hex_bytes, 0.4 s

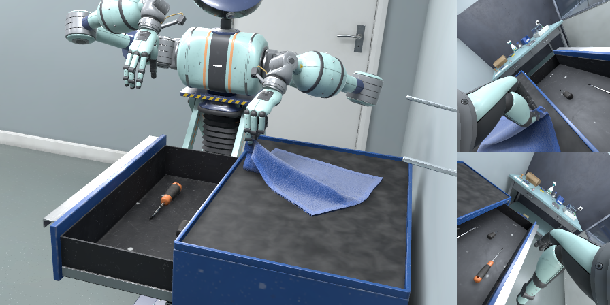R -211 438 1591, 0 100 0, -29 0 -96, 96, tips 15 -12 123, 21 106 124, 4 106 125, -13 107 122. L 93 536 1412, -5 99 -10, 48 11 87, 0, tips 15 -40 123, 16 -57 124, 7 -45 63, -10 -43 56. Camera 779, 2 38 93, 100 -6 0

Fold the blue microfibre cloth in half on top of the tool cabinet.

8007FF80080080080000080080080080080080080080080080080080082BB3A8109447FF811FFF800800800800800800800800800800800800
